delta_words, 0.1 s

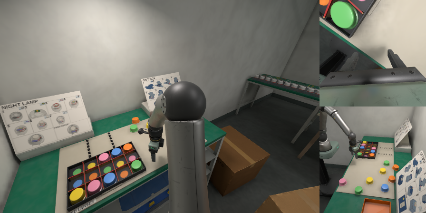R -23 623 504, -1 100 0, 24 0 97, 80. Base. Camera 708, 0 52 86, 100 0 0

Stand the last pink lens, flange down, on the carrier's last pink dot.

R right 47 away 25 tipaway 0
